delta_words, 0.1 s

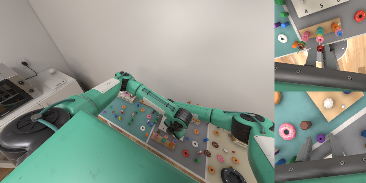R 192 754 410, -14 96 22, 84 0 54, 37. L 202 602 189, 0 100 1, 54 1 -84, 14. Base. Camera 789, 0 75 67, 100 0 0

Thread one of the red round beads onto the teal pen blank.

R right 0 L left 3 down 3 near 2 tipaway 0 close 6 B500500500
